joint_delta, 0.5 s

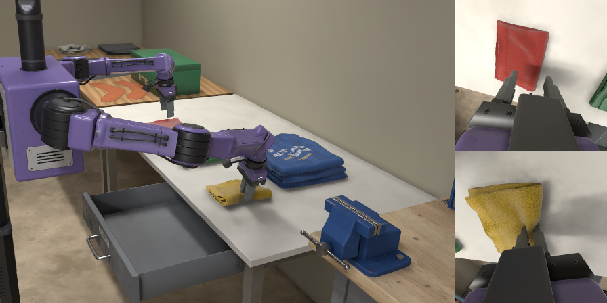R joints 81 30 82 61 -54 -81 52, 624 -164 823, 0 26 -97, -1 -97 -26, 14. L joints 76 55 106 63 -79 -101 39, 622 491 908, 14 17 -97, 2 -98 -17, 57. Torso joints 735. Base. Camera -145 -1397 1546, 46 81 -37, 88 -47 5

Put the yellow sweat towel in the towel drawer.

R526507496519521478522493 L500501500501500500500500 B500500500
